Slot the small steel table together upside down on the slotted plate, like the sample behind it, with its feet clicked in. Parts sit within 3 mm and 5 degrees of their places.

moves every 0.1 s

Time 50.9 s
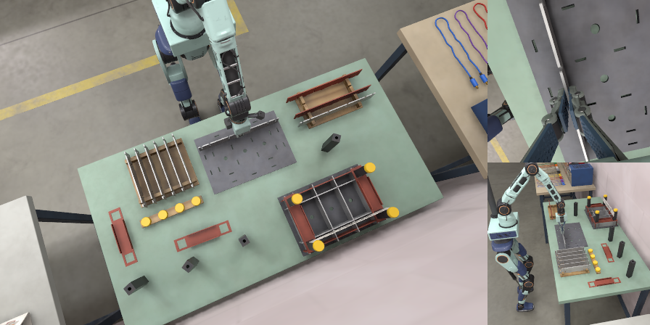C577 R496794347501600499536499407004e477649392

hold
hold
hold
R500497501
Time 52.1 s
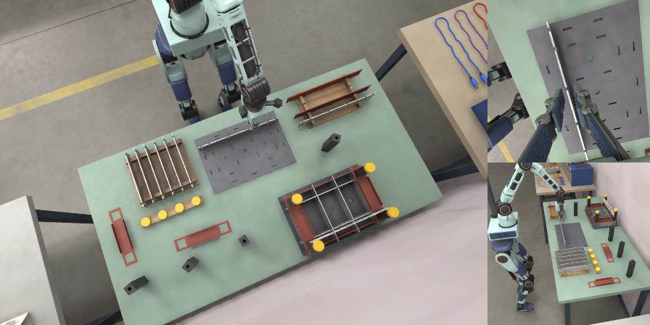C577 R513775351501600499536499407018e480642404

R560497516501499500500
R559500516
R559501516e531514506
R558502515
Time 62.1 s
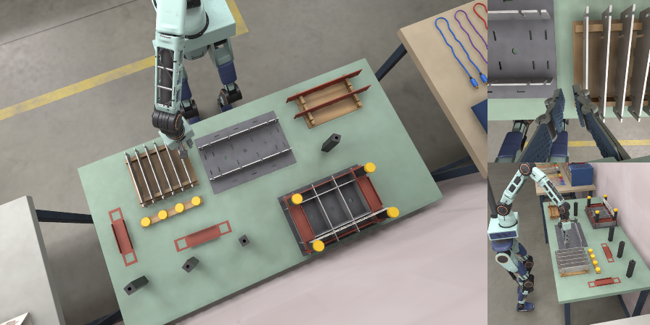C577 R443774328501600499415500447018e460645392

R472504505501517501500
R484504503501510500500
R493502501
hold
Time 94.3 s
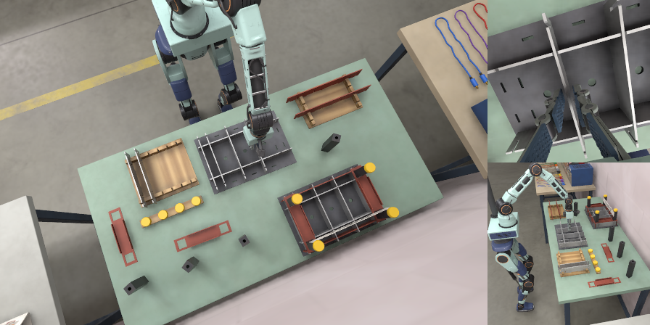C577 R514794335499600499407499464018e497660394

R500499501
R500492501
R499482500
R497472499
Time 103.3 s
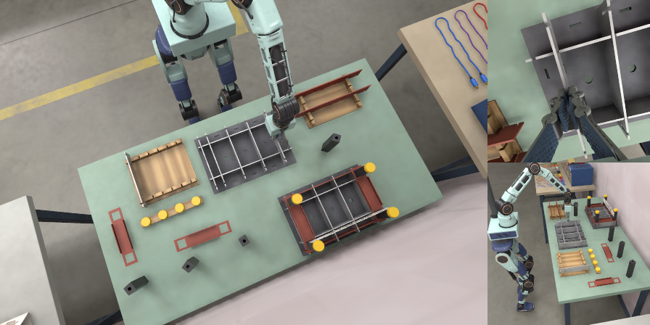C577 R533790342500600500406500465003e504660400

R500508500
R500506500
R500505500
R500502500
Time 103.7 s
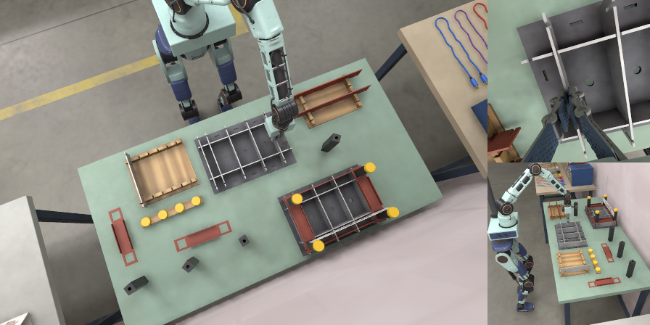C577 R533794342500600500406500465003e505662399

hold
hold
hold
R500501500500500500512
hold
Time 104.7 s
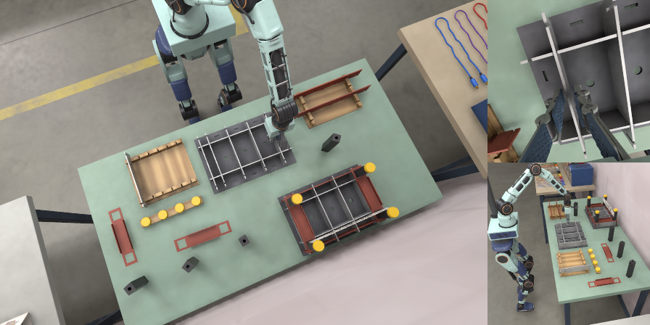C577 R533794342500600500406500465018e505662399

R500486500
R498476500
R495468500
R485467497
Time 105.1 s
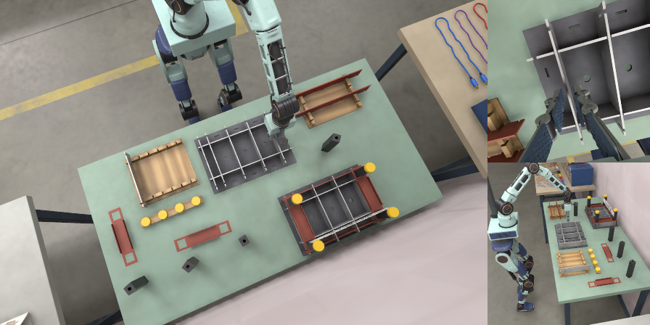C577 R532784342500600499407500465018e501656402

R470471493
R455477489
R447484488
R443489488501499500500
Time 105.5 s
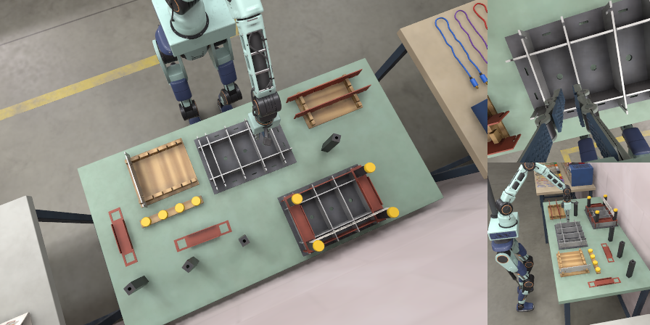C577 R514774338500600499406500465018e490648403

R442492487
R441495487e478493494
R441497487500500501500
R442498486
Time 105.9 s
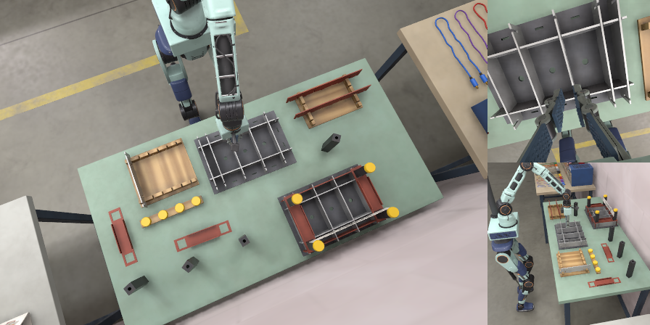C577 R488771333501600500407501464018e479644400

R442499486
R440500486
R441500487500499501500
R442501487
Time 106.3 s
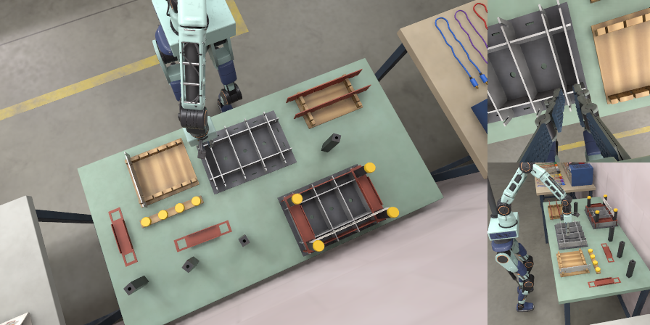C577 R462771328500600500407500463018e468644395

R442502486
R441503486
R440503486
R441503486499499500500
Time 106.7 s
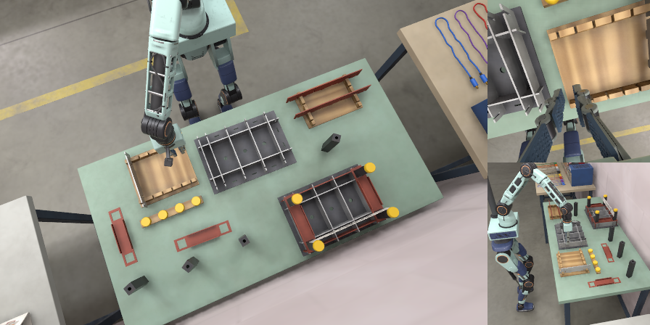C577 R435772322500600500407500463018e456648388

R442504487e475513484
R440504486
R441504486
R442505487
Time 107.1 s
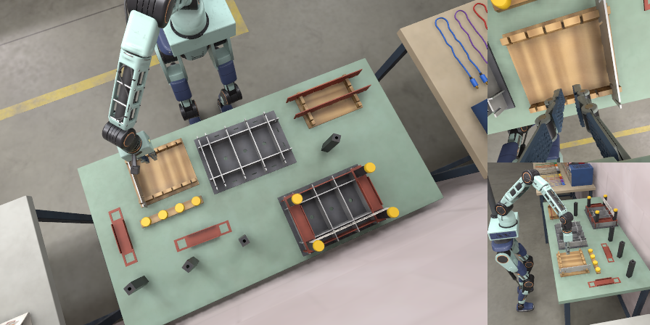C577 R409774316501600500408501462018e444654381

R446505488
R456504490
R470503493
R483502495
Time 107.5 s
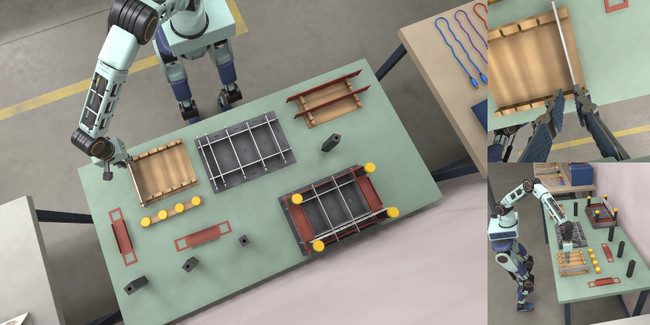C577 R390775313501600500408501462018e433662376

R493501498
hold
hold
hold
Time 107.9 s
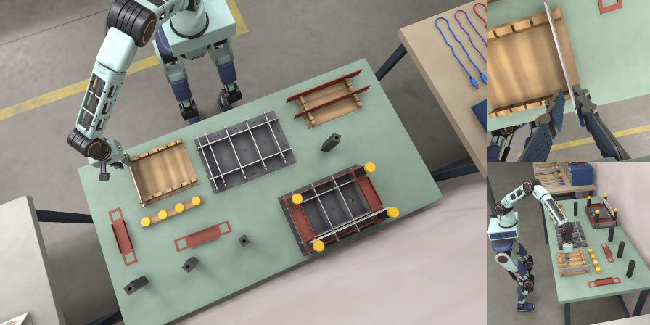C577 R388776312500600500408500462018e432663376

R503503494
R505507488
R509513480
R511518476
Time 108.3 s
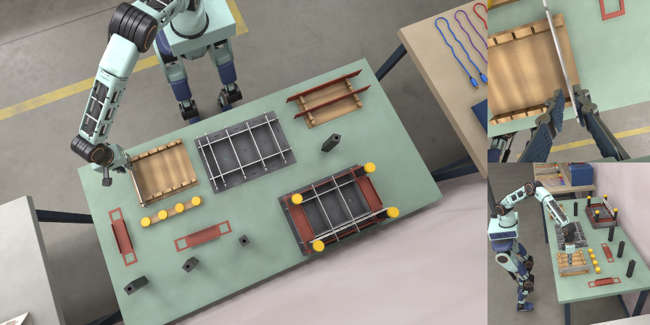C577 R390779307500600500408500462018e432667373

R509524480
R506527487
R503523493
R501517498
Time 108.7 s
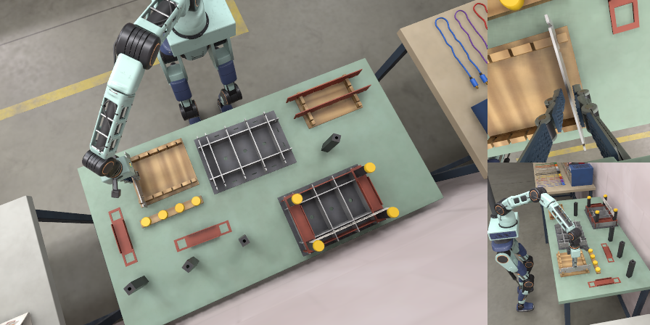C577 R393789301500600500408500462018e432677367

R499509500
hold
R500500500
R500500500500500500482
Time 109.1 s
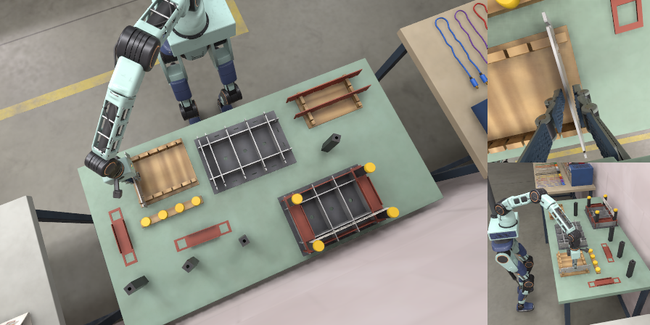C577 R393792301500600500408500462018e431678367

hold
hold
hold
hold
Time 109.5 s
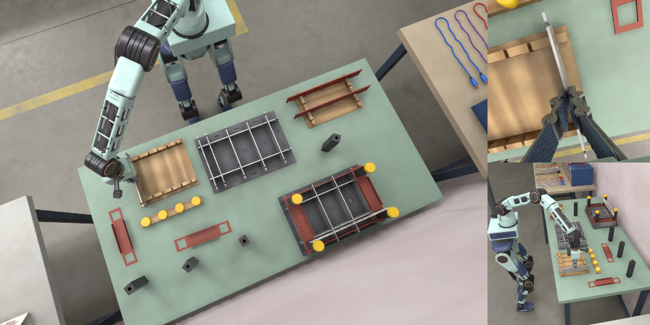C577 R393792301500600500408500462004e431678367

hold
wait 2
R500491500
R501480500
R503469501
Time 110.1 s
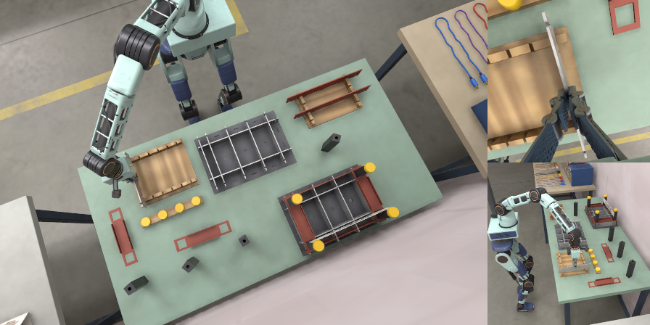C577 R393788301500600500408500462003e432676368

R509463503e512478509
R524464508
R540468512
R550475516
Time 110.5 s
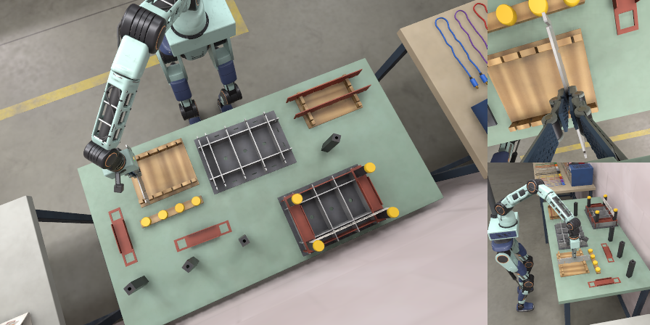C577 R403774304500600499408500462003e440663374

R554479518
R556484519
R557487519
R557489518
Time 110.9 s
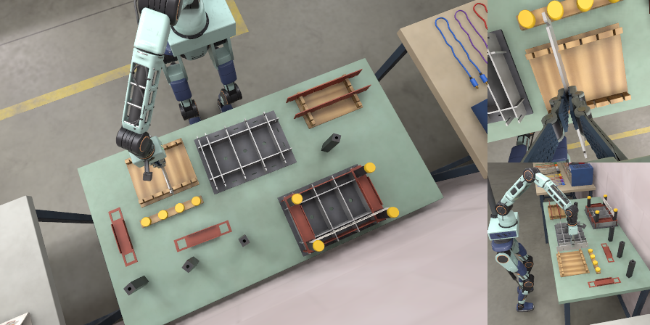C577 R427766311500600499407499462003e453651383

R557491519
R557492519
R558494519501501499500e526490519
R557495518
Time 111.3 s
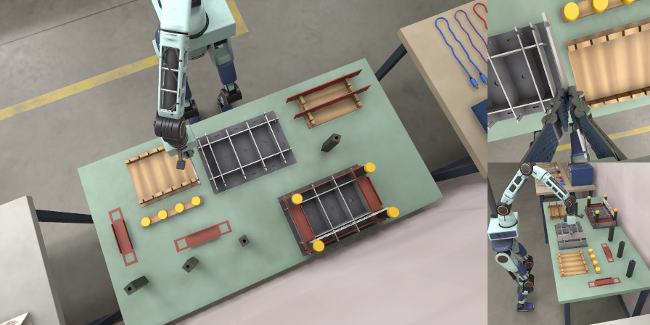C577 R453763319500600499407500463003e465645393

R558496519
R558496519
R558498519
R556500519
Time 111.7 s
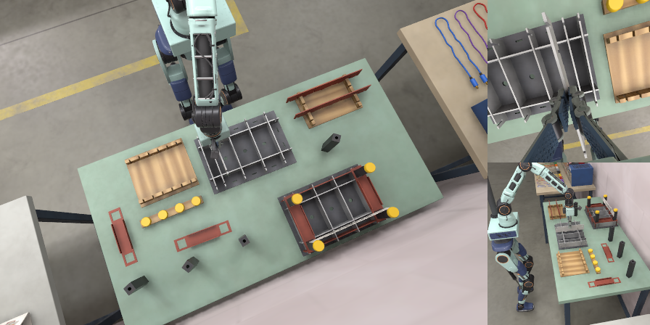C577 R479762327500600500407500463003e474642400

R558500519
R557501518
R557502518
R557504519
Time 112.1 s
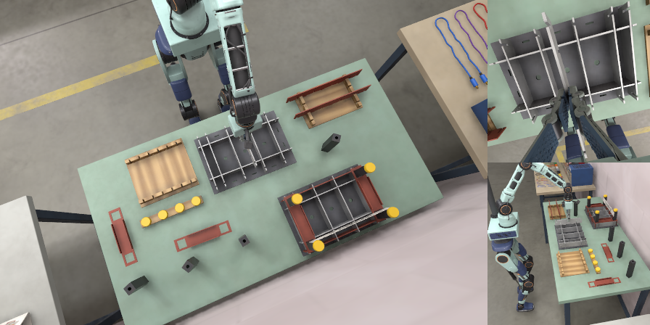C577 R504763334500600500407500463003e483643404

R557507519
R556510518500500500500e529513507
R555513518
R549518516
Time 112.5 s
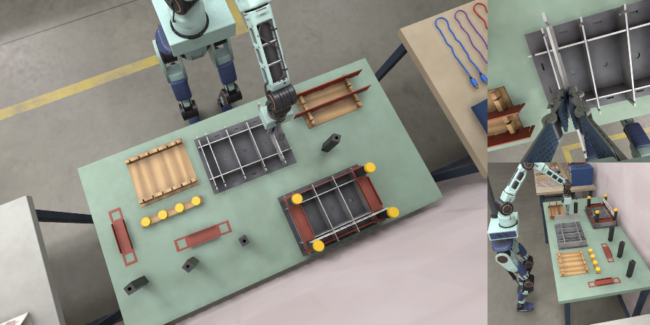C577 R530768342499600500407499463003e496649407

R539521512500501499500
R524522508
R510518503
R501510501
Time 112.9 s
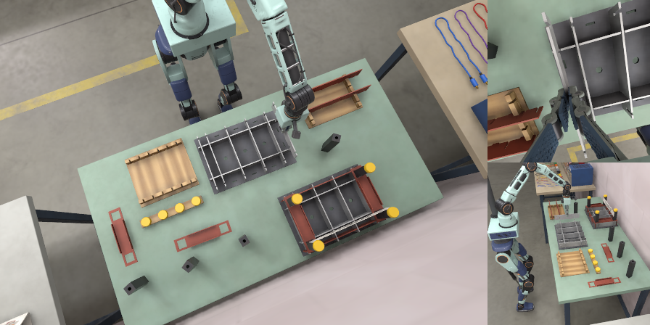C577 R542778346500600500407500464003e503655406

R499502500
hold
hold
R500500499
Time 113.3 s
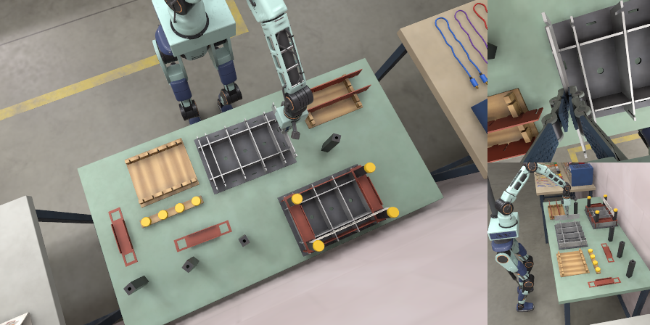C577 R541779346500600500407500464003e503656406

R500502499
R500504500
R500505500
R500508500
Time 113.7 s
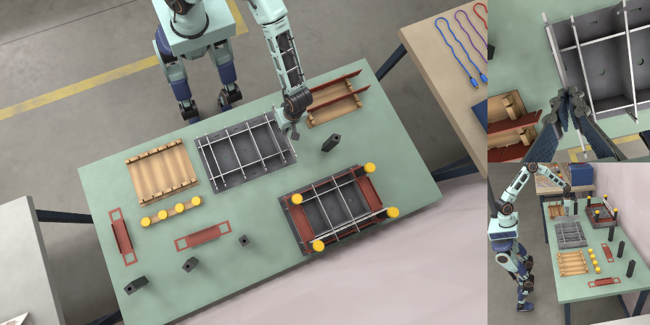C577 R542781346500600500407500464003e504657405

R500510500
R500513500
R499514500
R499514500
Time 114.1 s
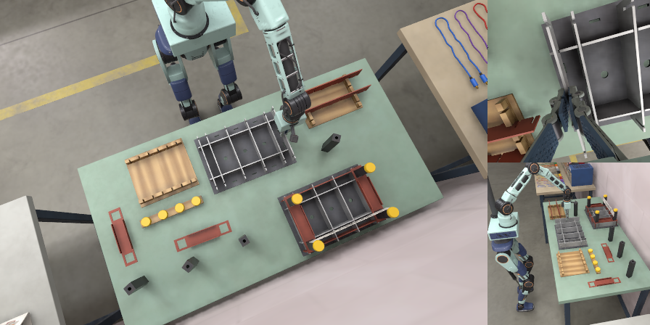C577 R541787346500600500407500464003e506660403

R500513500
R500511500
R500509500
R500507500
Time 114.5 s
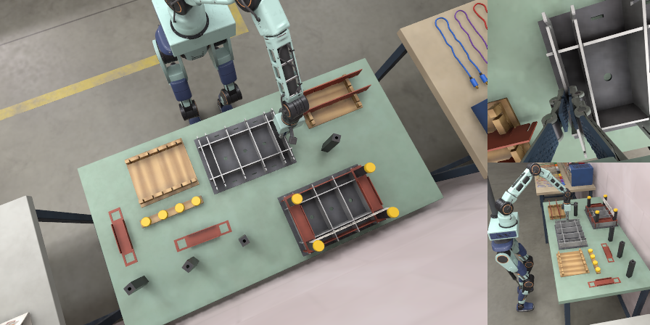C577 R541793346500600500407500464003e507663401

R500505500
hold
hold
hold
hold
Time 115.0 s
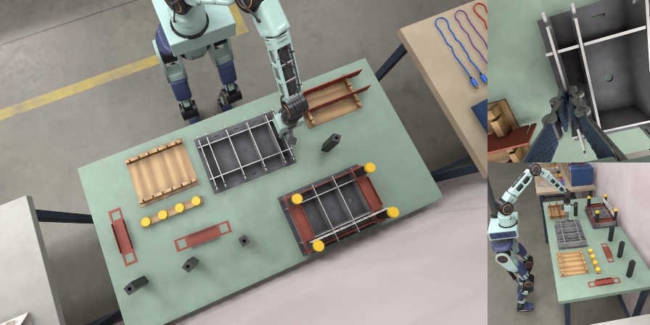C577 R542794346500600500407500464003e507663401

R500500500500500500512
hold
hold
hold
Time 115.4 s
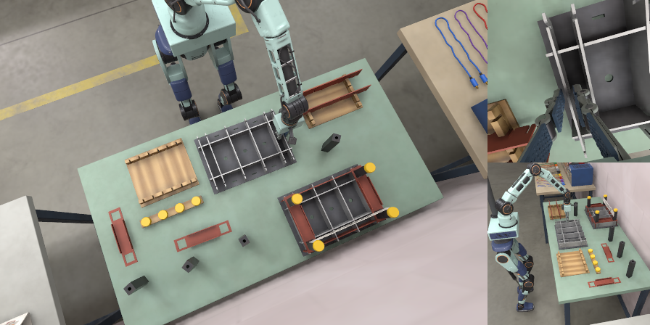C577 R542794346500600500407500464018e507663401

R500496500
R500486500
R501474502500498500500
R502465505500495500500
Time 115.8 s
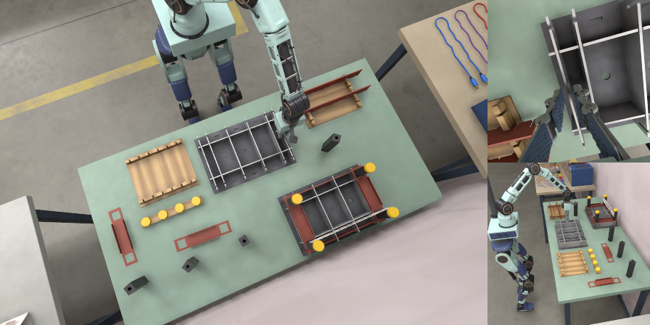C577 R542788346500600500407500463018e506660403

R506465514500487500500
R512472526500475501500
R517480534500466501500
R519486538500463500500
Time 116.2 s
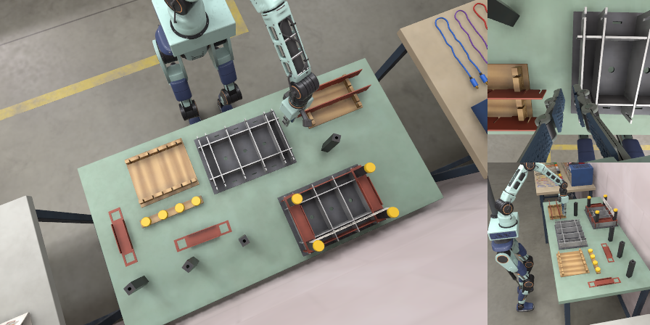C577 R547775356500600500425500434018e501651410

R519489538500462500500
R519492539500461501500
R519494539501461501500e500494512
R519495539501462500500
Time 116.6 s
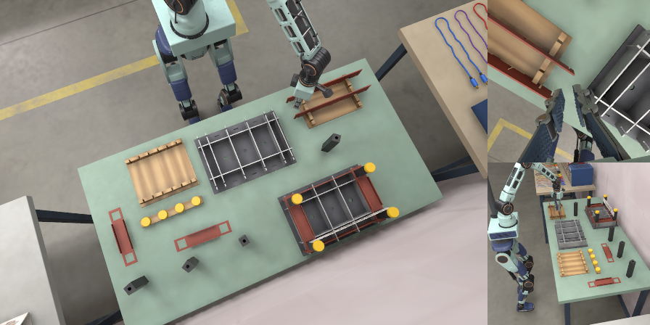C577 R555771373500600499475499403018e500647416

R519495538500463500500
R517495535500465500500
R515496530501470500500
R510497520501480500500
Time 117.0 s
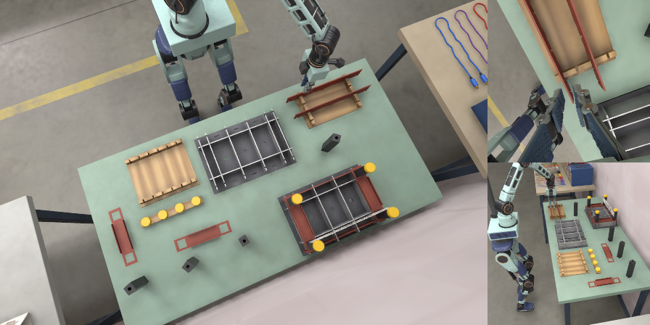C577 R563769388500600500528500404018e500646419

R506498512500488500500
hold
hold
hold
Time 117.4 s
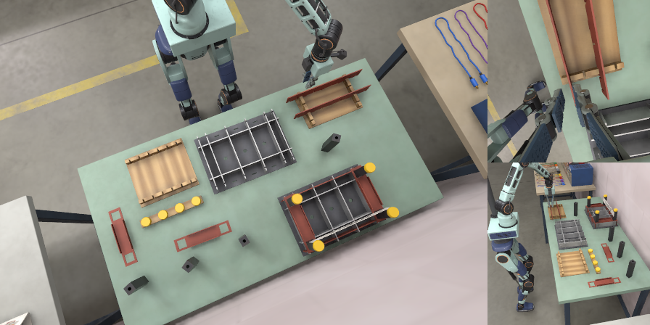C577 R565768391500600499538499407018e500645420

R500500500
R502500501
R508503504
R517506507
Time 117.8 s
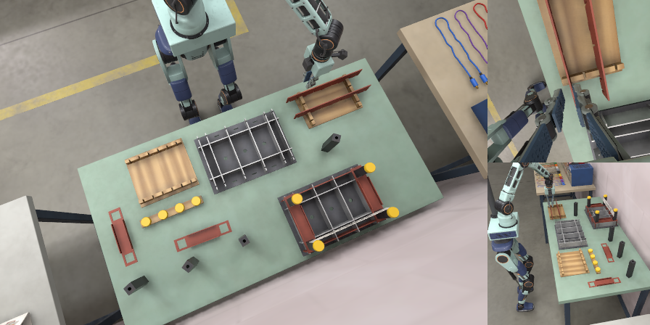C577 R566769392500600500538500407018e501646420

R529511511
R537516515
R540520517
R537524515500500499500
